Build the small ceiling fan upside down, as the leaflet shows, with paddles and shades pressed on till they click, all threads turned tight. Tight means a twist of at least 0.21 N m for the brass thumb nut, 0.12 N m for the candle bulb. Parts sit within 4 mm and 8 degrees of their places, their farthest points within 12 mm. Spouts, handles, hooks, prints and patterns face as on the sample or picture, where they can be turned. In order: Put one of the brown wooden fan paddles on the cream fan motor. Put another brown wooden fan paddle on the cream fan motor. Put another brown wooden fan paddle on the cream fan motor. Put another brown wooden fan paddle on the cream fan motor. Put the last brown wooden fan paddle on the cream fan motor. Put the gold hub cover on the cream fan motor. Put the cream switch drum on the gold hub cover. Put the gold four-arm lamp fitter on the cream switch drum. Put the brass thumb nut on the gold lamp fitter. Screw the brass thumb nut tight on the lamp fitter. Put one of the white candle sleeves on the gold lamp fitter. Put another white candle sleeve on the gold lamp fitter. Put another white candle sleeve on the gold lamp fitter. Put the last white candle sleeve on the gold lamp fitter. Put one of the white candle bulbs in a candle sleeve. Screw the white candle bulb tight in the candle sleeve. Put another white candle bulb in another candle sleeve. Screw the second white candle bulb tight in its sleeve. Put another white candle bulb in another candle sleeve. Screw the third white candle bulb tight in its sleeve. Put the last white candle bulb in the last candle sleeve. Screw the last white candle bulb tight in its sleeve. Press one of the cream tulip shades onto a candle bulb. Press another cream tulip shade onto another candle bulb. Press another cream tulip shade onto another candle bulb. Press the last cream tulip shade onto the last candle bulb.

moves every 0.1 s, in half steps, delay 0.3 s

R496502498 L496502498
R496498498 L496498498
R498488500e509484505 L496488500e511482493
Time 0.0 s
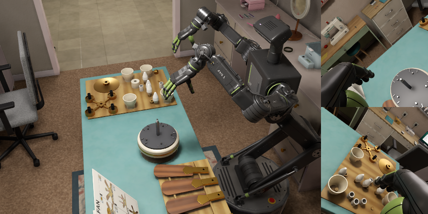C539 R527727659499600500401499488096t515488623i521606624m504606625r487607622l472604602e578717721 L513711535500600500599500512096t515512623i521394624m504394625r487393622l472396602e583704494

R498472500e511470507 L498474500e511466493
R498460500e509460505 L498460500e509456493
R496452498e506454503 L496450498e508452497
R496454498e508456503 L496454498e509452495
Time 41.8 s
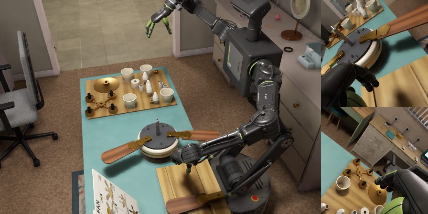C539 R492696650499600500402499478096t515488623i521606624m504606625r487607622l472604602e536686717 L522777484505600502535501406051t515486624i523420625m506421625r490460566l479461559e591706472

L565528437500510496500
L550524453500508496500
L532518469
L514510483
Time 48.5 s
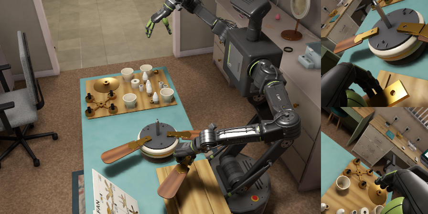C539 R492697650499600500402499478096t515488623i521606624m504606625r487607622l472604602e537686717 L517771492502600502589499455023t514474624i525436625m506435626r490460559l480462554e606704470

L457498541498462502500
L457498541498462502500
L455498541498462500500
L455498541498462500500
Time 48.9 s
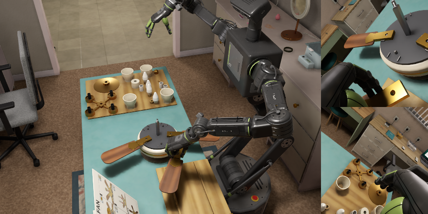C539 R492696650499600500402499478096t515488623i521606624m504606625r487607622l472604602e537686717 L507770503501600500599499484023t514474624i525436625m506435626r490460559l480462554e595702472

L458498537498464500500e446488518
L462500536498466500500
L469500527498474500500
L480500520498484500500
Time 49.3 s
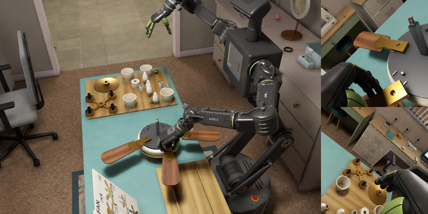C539 R492696650499600500402499478096t515488623i521606624m504606625r487607622l472604602e537686717 L500770511501600499600499509023t514474624i525436625m506435626r490460559l480462554e584701474

L489502509500492500500
hold
hold
hold
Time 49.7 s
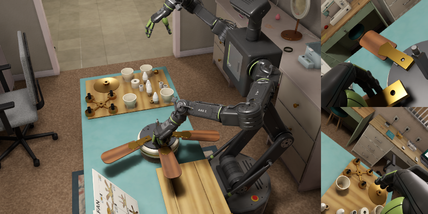C539 R492697650499600500402499478096t515488623i521606624m504606625r487607622l472604602e537686717 L493769517501600498596499528023t514474624i525436625m506435626r490460559l480462554e573700479

hold
hold
hold
L498502498
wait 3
L498508502494500497500
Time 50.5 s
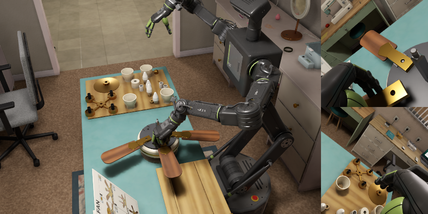C539 R492696650499600500402499478096t515488623i521606624m504606625r487607622l472604602e537686717 L493769517501600499596499529023t514474624i525436625m506435626r490460559l480462554e572700479

L498514502490502497500
L498518502490502497500
L496516502492500499500
L496514500496500500500
L498514498
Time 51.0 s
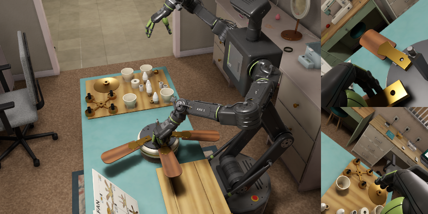C539 R492696650499600500402499478096t515488623i521606624m504606625r487607622l472604602e537686717 L493770517502600495596499528023t514474624i525436625m506435626r490460559l480462554e571700480

L498510498
hold
hold
L496504500500500500500
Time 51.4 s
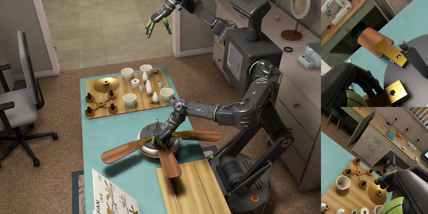C539 R492696650499600500402499478096t515488623i521606624m504606625r487607622l472604602e537686717 L494774518503600492596499528023t514474624i525436625m506435626r490460559l480462554e569701481

L498506498502500502500
L498508498504500502500
L498508498506500503500
L498508498504500502500
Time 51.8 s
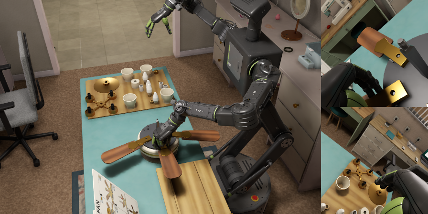C539 R492696650499600500402499478096t515488623i521606624m504606625r487607622l472604602e537686717 L493774518502600493596500528023t514474624i525436625m506435626r490460559l480462554e570702480

L498508496504500502500
L498508498504500502500
L498506498504500502500
hold
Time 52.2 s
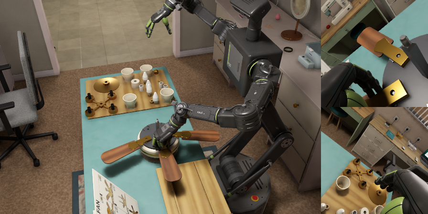C539 R492696650499600500402499478096t515488623i521606624m504606625r487607622l472604602e537686717 L494775517500600496596501528023t514474624i525436625m506435626r490460559l480462554e571702480

L496506498
hold
hold
Lt505467486i497517494m499517492l500501500
